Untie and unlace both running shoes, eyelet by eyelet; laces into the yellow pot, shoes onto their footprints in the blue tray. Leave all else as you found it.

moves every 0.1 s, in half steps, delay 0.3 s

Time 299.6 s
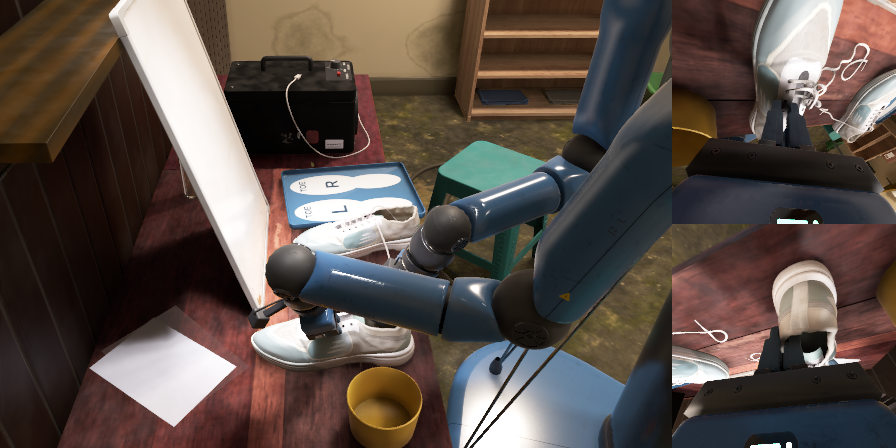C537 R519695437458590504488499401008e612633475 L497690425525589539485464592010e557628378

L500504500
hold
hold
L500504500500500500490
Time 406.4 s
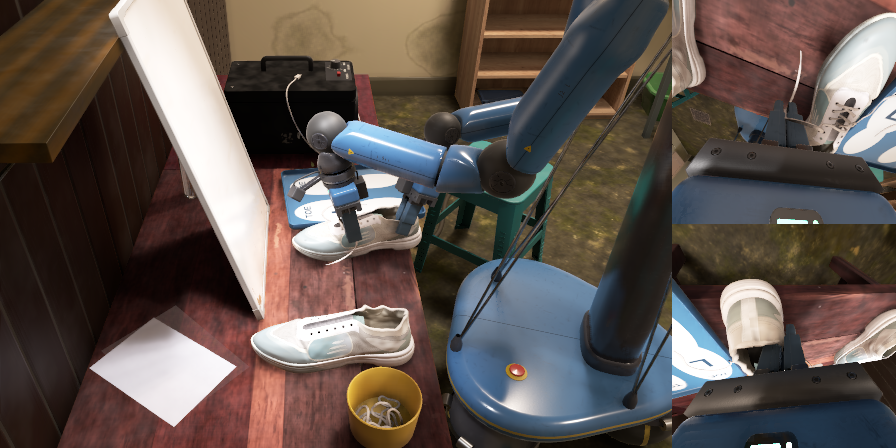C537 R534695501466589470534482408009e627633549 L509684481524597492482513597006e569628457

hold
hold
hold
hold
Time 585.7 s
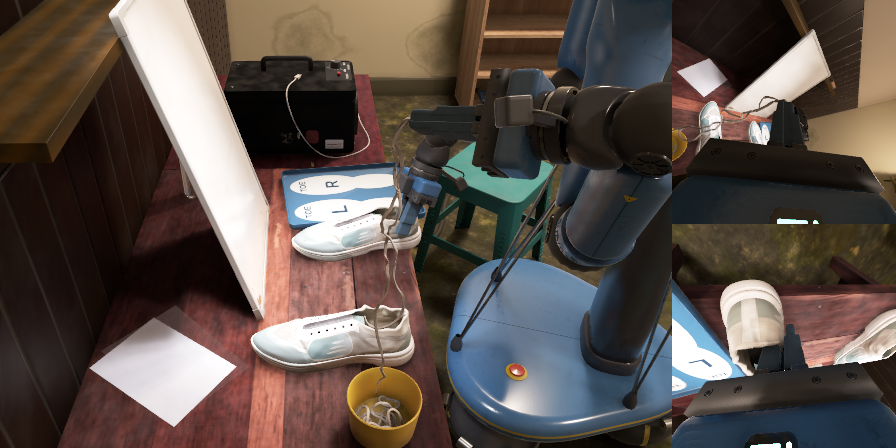C537 R534695501466589470534482408009e627633549 L520573391422527557521426564000e582621403

L502502499
L512516490502496499500
L520534484502490499500
L517552487503484495500
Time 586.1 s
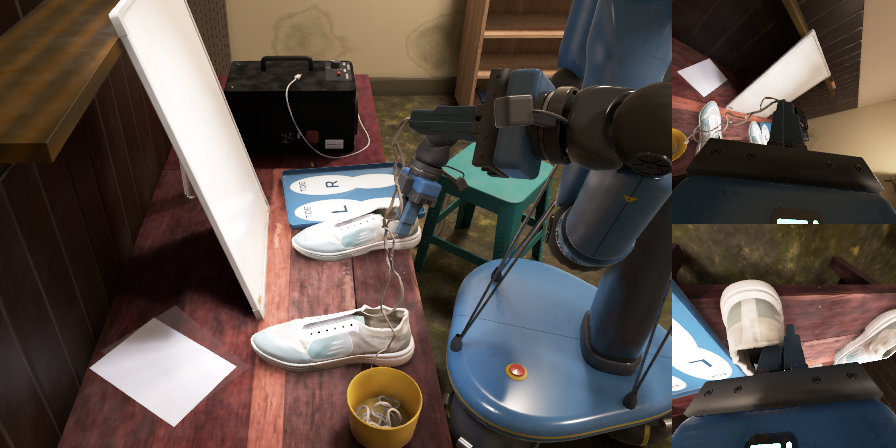C537 R534695501466589470534482408009e627633549 L521574391422527557521426564000e582621403

L508564493503482489500
L503572497502482487500
L500574500502484485500
L499574502503484482500
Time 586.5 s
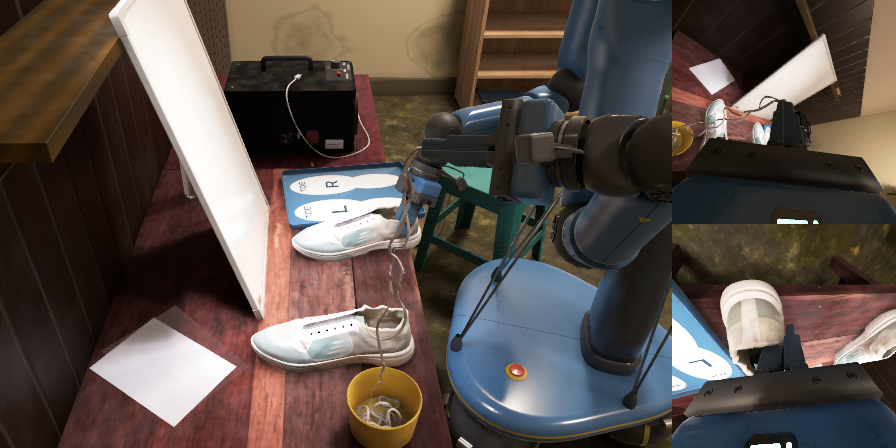C537 R534695501466589470534482408009e627633549 L524584388418529549511424564000e587626412

L499574502503486480500
L501574502505486480500
L501574502508486477500
L501574502507486475500
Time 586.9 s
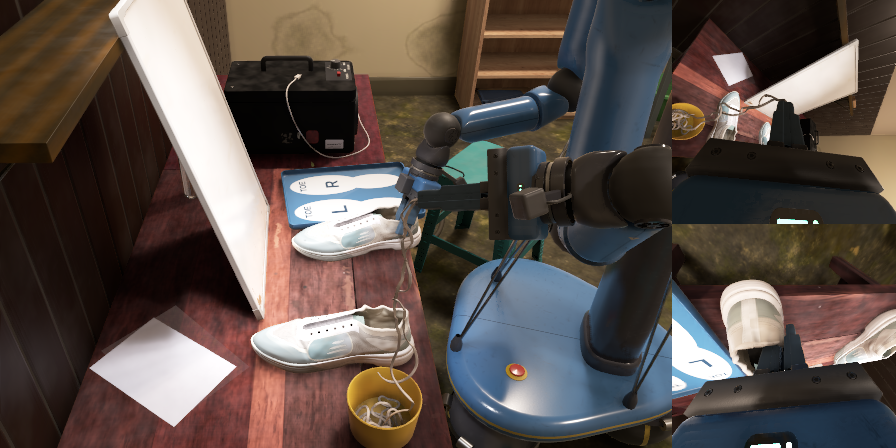C537 R534695501466589470534482408009e627633549 L524603388417540539491422562000e590630423

L500572500507488475500
L500560500505490480500
L501542502504494484500
L501522502502496491500
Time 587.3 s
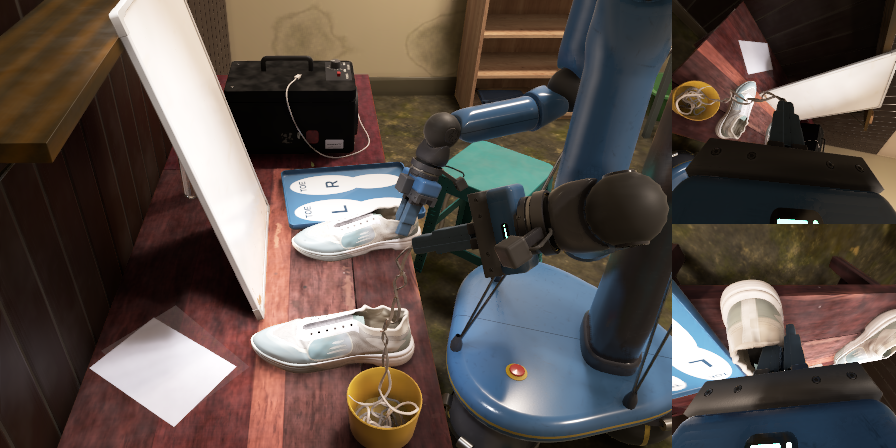C537 R534695501466589470534482408009e627633549 L524618389421551534473422556000e592632432

hold
hold
hold
hold
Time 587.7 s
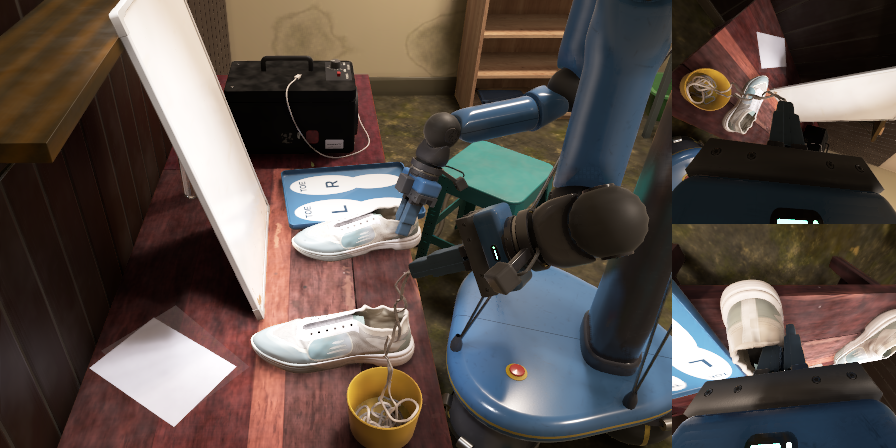C537 R534695501466589470534482408009e627633549 L524624389424556532466423554000e593632434

hold
hold
hold
hold
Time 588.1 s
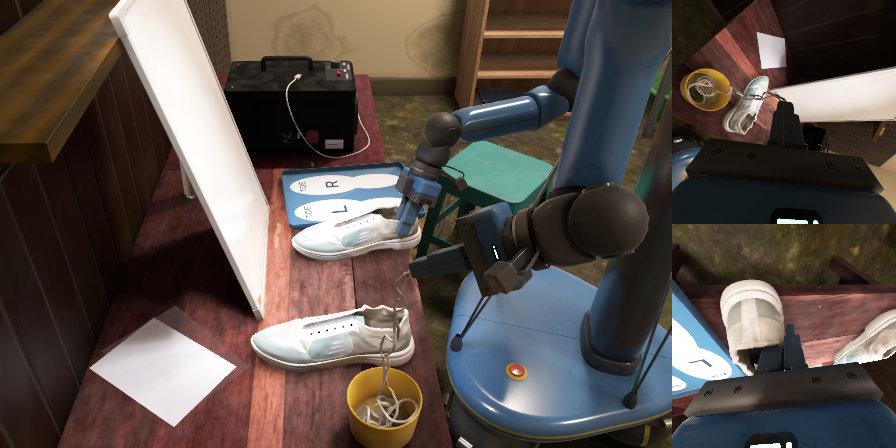C537 R534695501466589470534482408009e627633549 L524623389424556532466423554000e593632434

L496504501498496494500
L495508504494492487500
L492512507490488480500
L492518507487484477500
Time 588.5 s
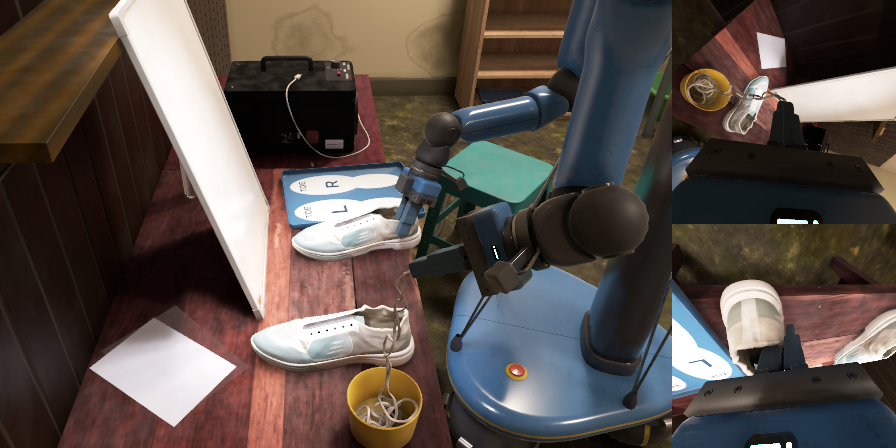C537 R534695501466589470534482408009e627633549 L524624389425559530462425554000e593632434

L492526509488484474500
L492532509487484470500
L493546506489488468500
L495560506492492467500
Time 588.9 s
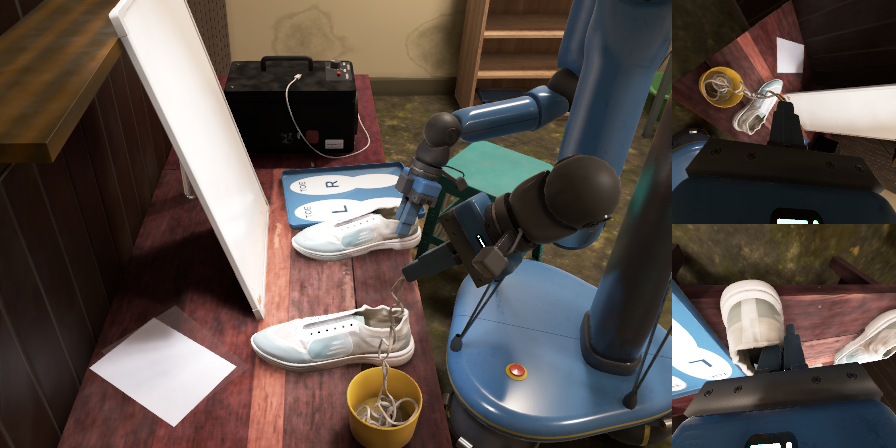C537 R534695501466589470534482408009e627633549 L522628390433572518446436555000e592632437

L495568506494492466500
L495570504494492466500
L495570504497494468500
L497570503497494468500
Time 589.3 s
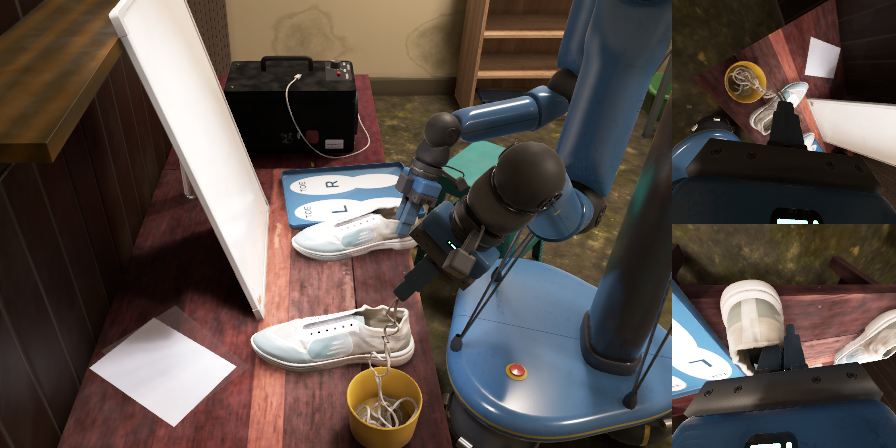C537 R534695501466589470534482408009e627633549 L521641392453588507428456554000e591633439

L499570502495494468500
L499570502495494470500
L499570502498494473500
L499570502499494475500
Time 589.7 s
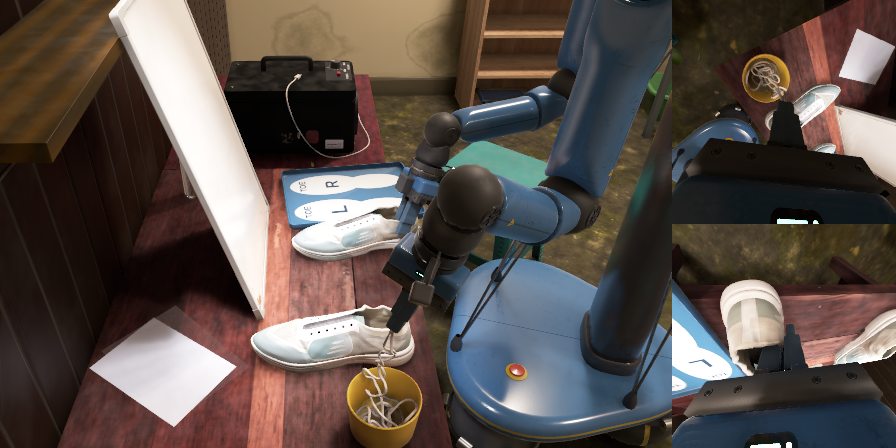C537 R534695501466589470534482408009e627633549 L520657392476597503417478551000e589632439

L500570500498496480500
L500570500497498484500
L500570500499498490500
L500570500499498496500
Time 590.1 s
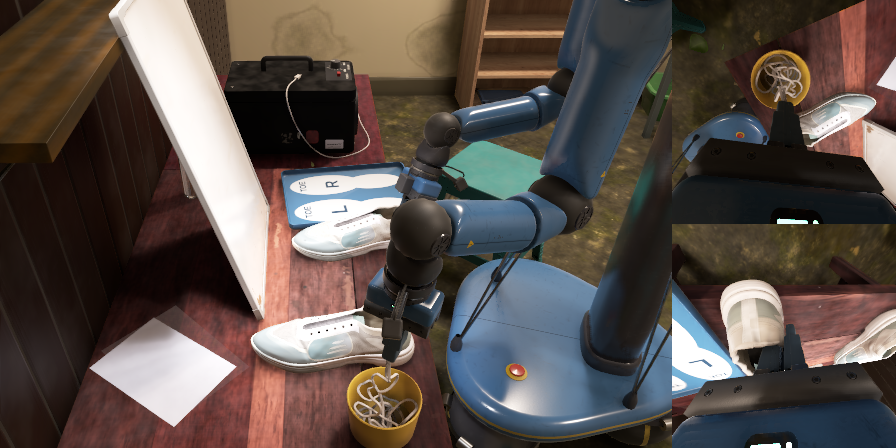C537 R534695501466589470534482408009e627633549 L520673393495600501412495548000e586632438

L500570500
L501568502500500500500
L501558502
L498544501
